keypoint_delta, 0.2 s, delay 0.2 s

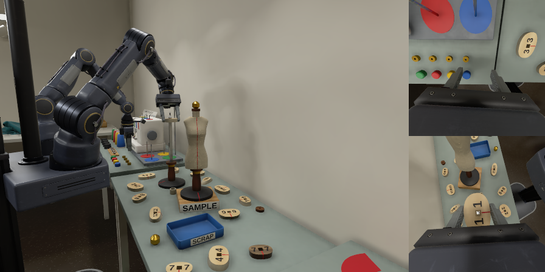R -154 113 1120, 18 86 -48, -93 -1 -36, 58. L -426 297 1348, 0 100 0, 39 0 -92, 66. Base. Camera 429, 0 17 99, 100 0 0

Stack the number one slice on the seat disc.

R493530515507476470516477473 L500500500 B500500500
